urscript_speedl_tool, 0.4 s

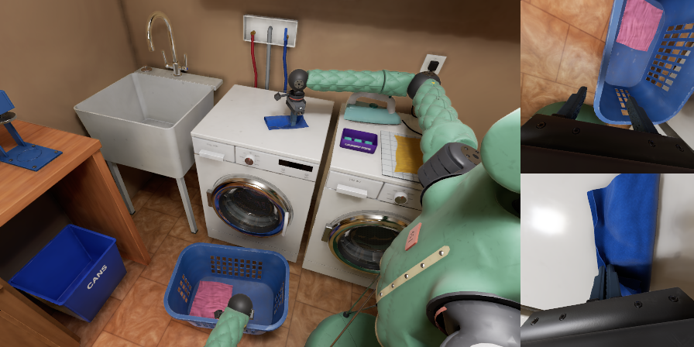R 177 676 1095, 0 100 0, -28 0 96, 2. L -29 1160 402, 4 98 19, 11 -20 97, 71. Camera 1549, 2 68 74, 100 -3 0

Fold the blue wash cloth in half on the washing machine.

speedl(in_tool([-0.002, 0.023, -0.030, 0.00, 0.00, 0.00]), a=5) # right
rq_move(255) # right
speedl(in_tool([0.000, 0.000, 0.000, 0.00, 0.00, 0.00]), a=5) # left
rq_move(90) # left
